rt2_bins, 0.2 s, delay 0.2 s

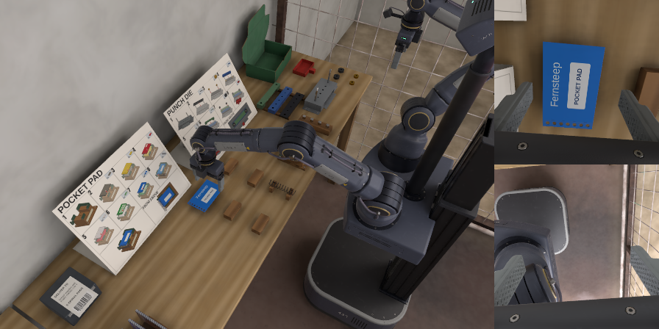R 201 -325 353, 0 0 -100, 0 -100 0, 110. L 616 345 82, -1 0 -100, -100 0 1, 90. Base. Camera 76 1013 1196, 32 -56 -77, -87 -50 0

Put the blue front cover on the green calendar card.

0 128 128 128 128 128 128 0 128 128 128 128 128 128 47 128 128 128
